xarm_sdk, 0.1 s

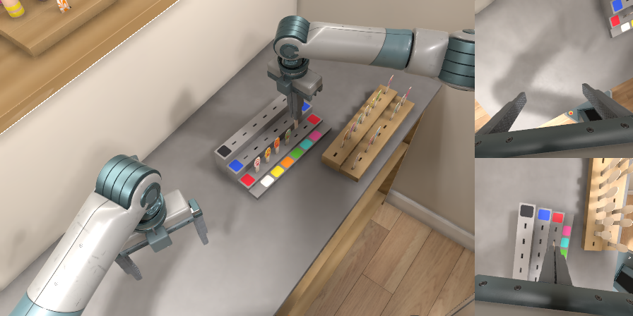R 701 -120 123, 2 -9 -100, -96 -29 0, 1. L 471 315 213, 0 0 -100, 0 -100 0, 128. Base. Camera 123 288 952, 53 -21 -82, -47 -88 -8
right.set_servo_cartesian([701.2, -120.5, 123.0, 179.8, -5.1, -73.1])
right.set_gripper_position(6)
left.set_servo_cartesian([470.8, 315.2, 213.1, 179.9, 0.1, 0.0])
left.set_gripper_position(850)
base.move(0.0, 0.0, 0.0)

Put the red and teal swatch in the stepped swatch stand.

right.set_servo_cartesian([700.3, -120.4, 108.0, 179.8, -5.1, -73.1])
right.set_gripper_position(0)
left.set_servo_cartesian([470.9, 315.3, 213.1, 179.9, 0.2, 0.0])
base.move(0.0, 0.1, 0.0)
